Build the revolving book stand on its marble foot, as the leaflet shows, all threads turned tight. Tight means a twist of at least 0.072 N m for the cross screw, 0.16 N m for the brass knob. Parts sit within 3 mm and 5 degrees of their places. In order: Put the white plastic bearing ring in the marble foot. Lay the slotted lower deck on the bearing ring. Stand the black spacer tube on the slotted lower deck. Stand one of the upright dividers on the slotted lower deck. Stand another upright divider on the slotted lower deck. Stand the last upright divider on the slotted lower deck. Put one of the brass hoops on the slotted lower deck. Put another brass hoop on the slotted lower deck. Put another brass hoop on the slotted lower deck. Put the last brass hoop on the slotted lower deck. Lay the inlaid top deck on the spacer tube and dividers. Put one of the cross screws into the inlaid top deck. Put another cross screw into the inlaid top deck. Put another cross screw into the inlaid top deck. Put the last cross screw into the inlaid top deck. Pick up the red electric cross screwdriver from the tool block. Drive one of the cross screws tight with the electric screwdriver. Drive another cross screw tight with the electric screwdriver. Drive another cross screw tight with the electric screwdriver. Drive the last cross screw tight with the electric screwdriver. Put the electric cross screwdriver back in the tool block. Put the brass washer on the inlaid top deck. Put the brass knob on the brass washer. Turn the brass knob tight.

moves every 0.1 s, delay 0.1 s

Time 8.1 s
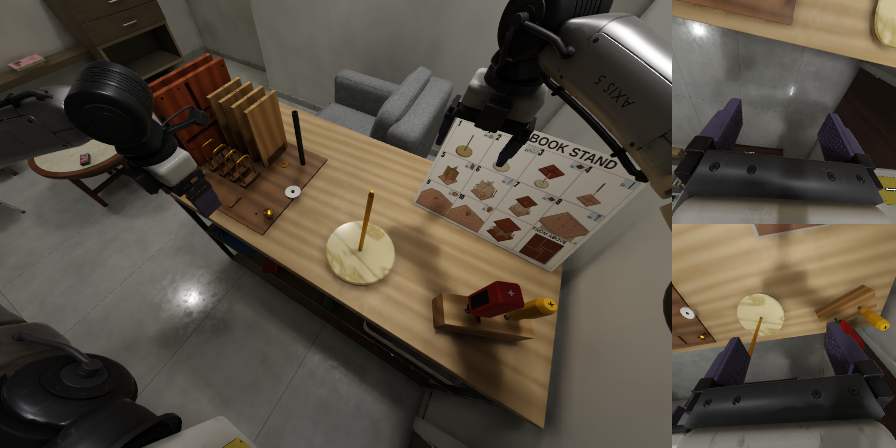C559 R554572334500600500586500449094e573540255 L427589318500600500586500449094e352554288 E531558

hold
R500499500 L500499500
R500496500e500496500 L500496500e500496500
R500491500e500491500 L500491500e500491500
R500487500e500486500 L500487500e500487500
R500483500e500483500 L500484500e500484500
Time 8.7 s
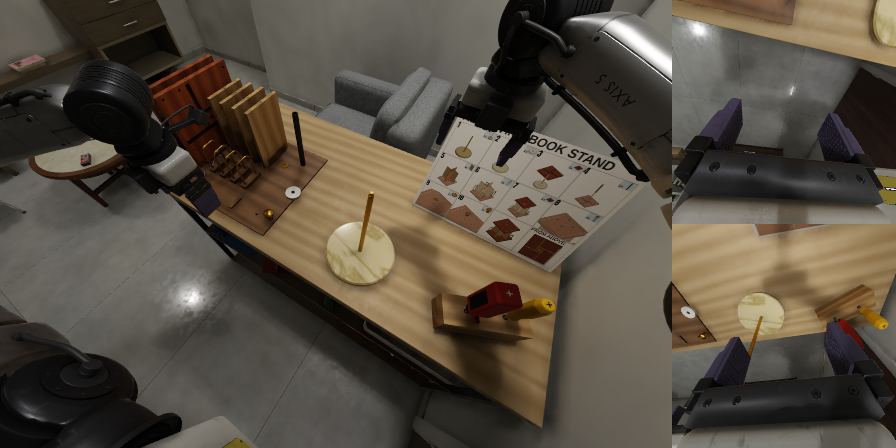C559 R554570334500600500586500449094e572537255 L427587318500600500586500449094e352551288 E531558

R500479500e500481500 L500480500e500480500
R500476500e499478500 L500476500e500476500
R500475500e498477500 L500474500e501475499
R500479500e499480500 L500479500e500479500
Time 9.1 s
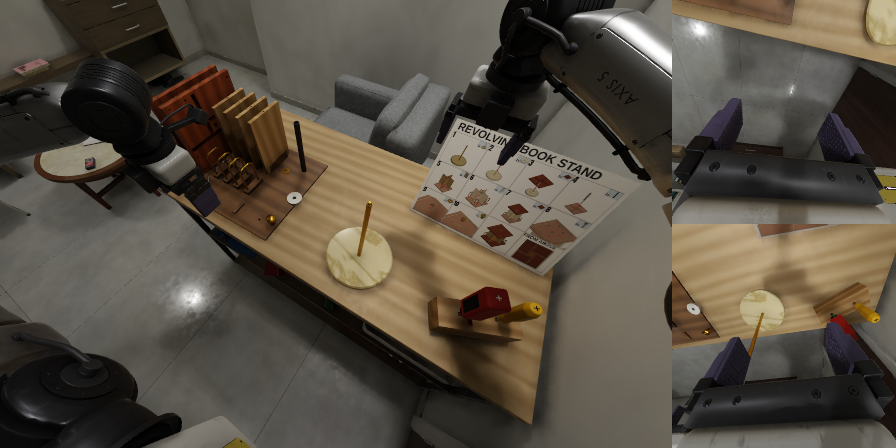C558 R557568334500600500586500448094e575535255 L430585319500600500586500449094e355548288 E531558

R500482500e500482501 L500482500e500481500
R500482500e500481500 L500481500e500481500
R500481500e500481500 L500481500e500481500
R500480500e500481500 L500480500e500481500
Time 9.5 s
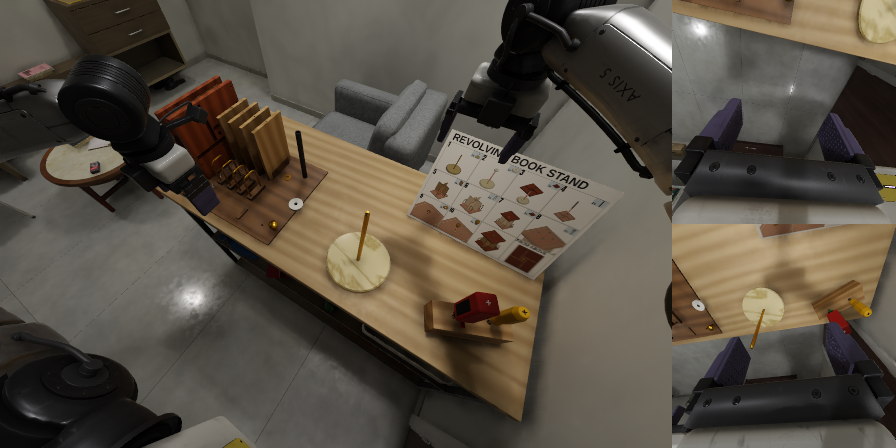C558 R560567332500600500585500448094e577535253 L433584318500600500585500448094e358548288 E531558

R500481500e500481500 L500480500e500481500
R500482500e500481500 L500482500e500481500
R500482500e500481500 L500482500e500481500
R500481500e500481500 L500481500e500481500
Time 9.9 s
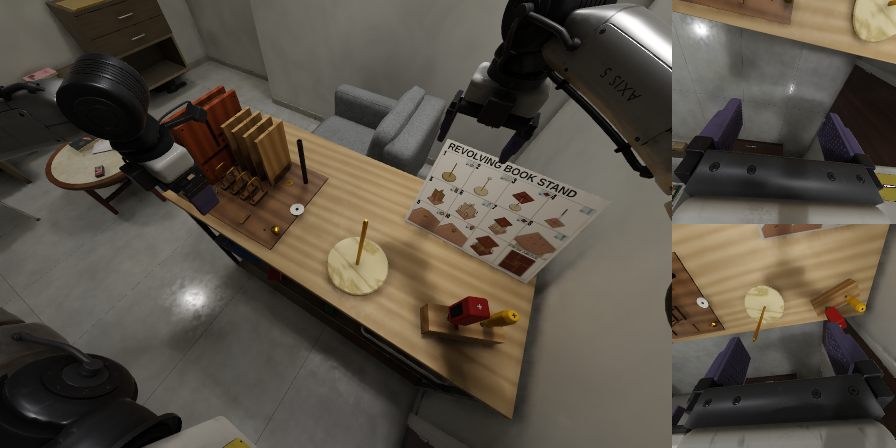C558 R562568333500600500585500448094e579536255 L434585319500600500585500448094e359549289 E531558

R500481500e500481500 L500481500e500481500
R500481500e500481500 L500481500e500481500
R500481500e500481500 L500481500e500481500
R500481500e500481500 L500481500e500481501
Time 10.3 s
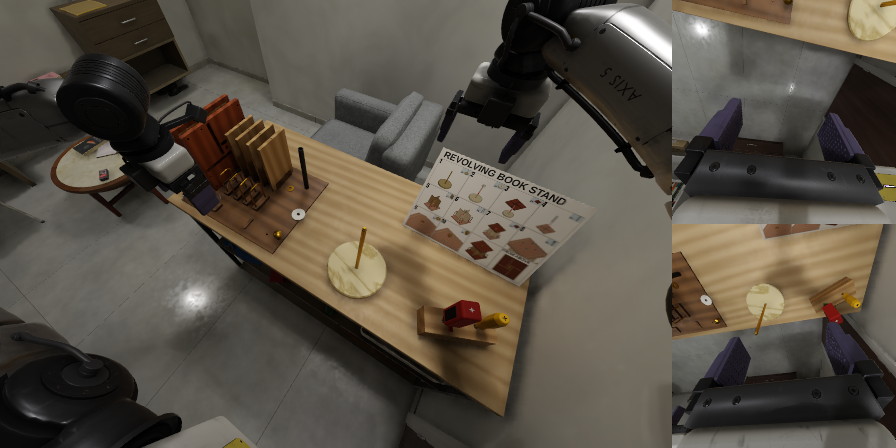C558 R558568330500600500585500448094e575535251 L431585315500600500586500448094e356549285 E531558

R500481500e500481500 L500482500e500482501
R500482500e500481500 L500482500e500482500
R500482500e500482500 L500482500e500481500
R500480500e500481500 L500480500e500480500
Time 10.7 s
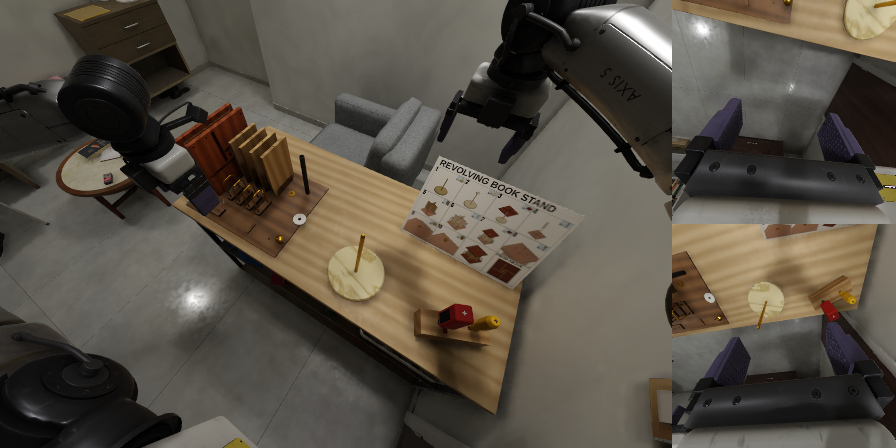C559 R559569332500600500586500448094e576536253 L432586317500600500586500448094e357550286 E531558

R500479500e500480500 L500479500e500480500
R500481500e500481500 L500481500e500481500
R500482500e500482500 L500482500e500482500
R500482500e500481500 L500482500e500481500
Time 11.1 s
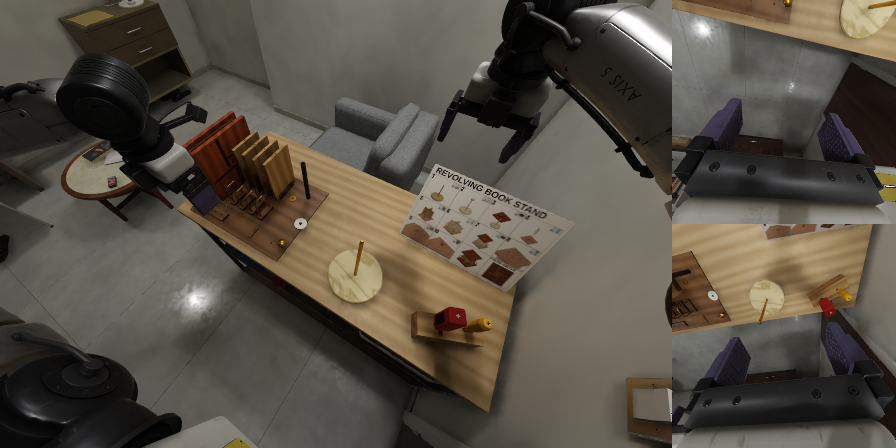C558 R560567332500600500586500449094e578534253 L433584316500600500586500449094e358548286 E531558

R500481500e500480500 L500481501e500480500
R500481500e500481500 L500480500e500481500
R500482500e500482500 L500481500e500482500
R500482500e500482500 L500483500e500483500
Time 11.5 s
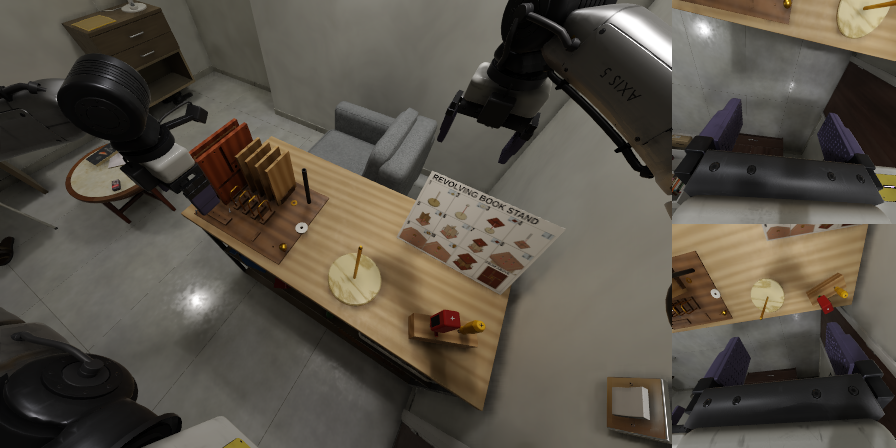C558 R561566334500600500586500449094e578534256 L433583319500600500586500449094e358547288 E531558

R500482500e500482500 L500483500e500482500
R500483500e501483500 L500483500e500483500
R500487500e502484500 L500487500e500486501
R500492500e502488500 L500491500e500491501
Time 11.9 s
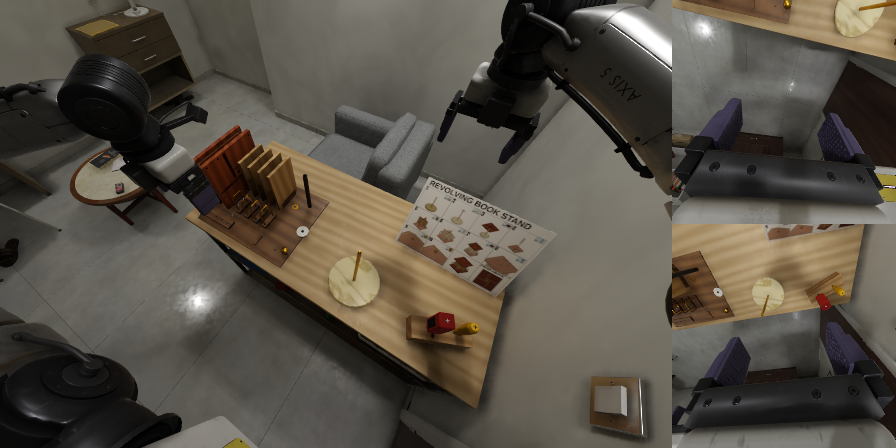C558 R561568334500600500586500448094e578535256 L433585319500600500586500448094e358549289 E531558

R500496500e501494500 Le500496501
hold
hold
hold
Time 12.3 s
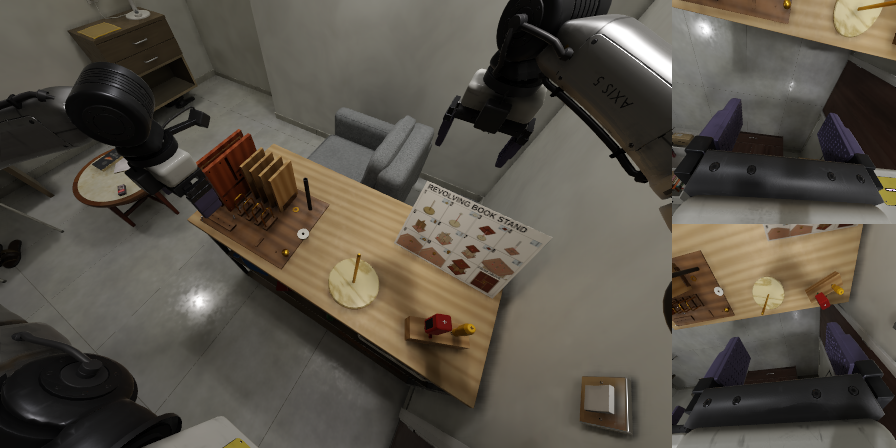C558 R560570335500600500585500447094e577538256 L433587321500600500585500448094e357552292 E531558

B504500500
B513500500
B524500500
B536500500
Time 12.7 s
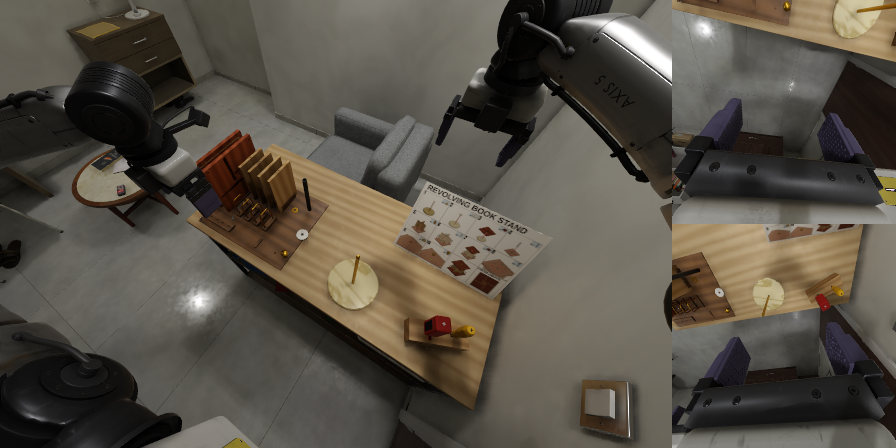C558 R558568335500600500584500446094e575535256 L431585323500600500584500447094e355550295 E531558

B546499500
B554499501
B559500501
B564499500
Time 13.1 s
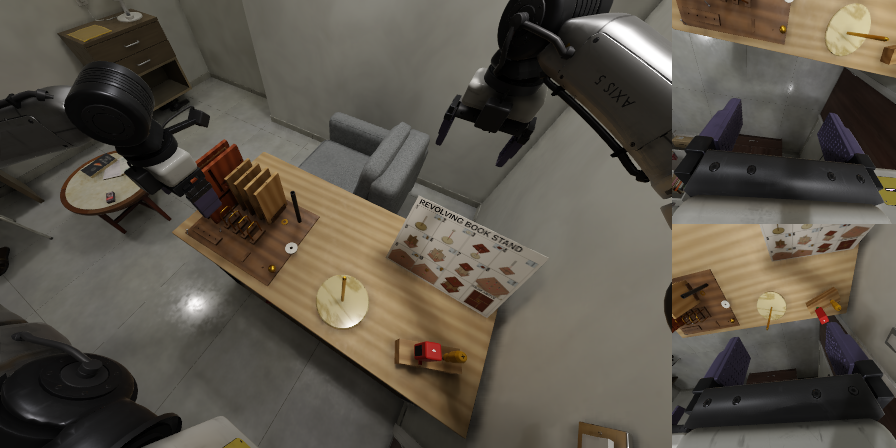C557 R563569340500600500586500449094e582536261 L436586324500600500586500449094e361550294 E531558

B566499500
B565500500
B562499501
B557499501
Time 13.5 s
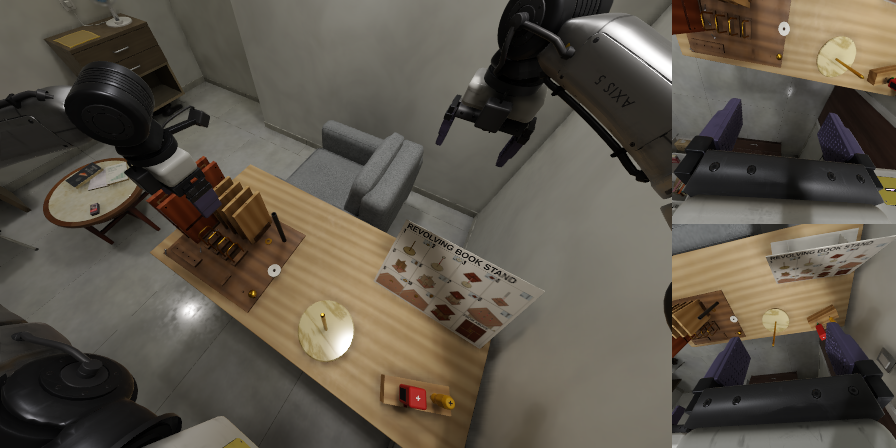C557 R563570340500600500585500448094e581537261 L436587326500600500585500448094e361552296 E531558

B550500500
B542500500
B532499500
B521499500
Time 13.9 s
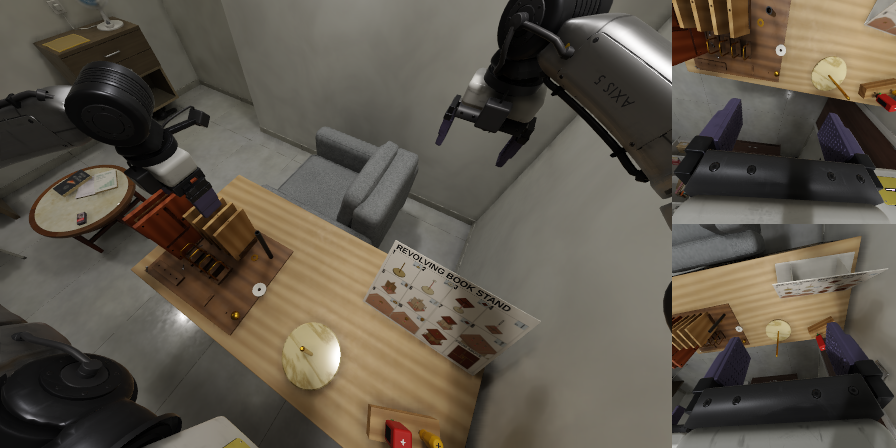C558 R562572334500600500585500447094e580540255 L435589320500600500585500448094e360554291 E531558

B509500500
hold
hold
hold
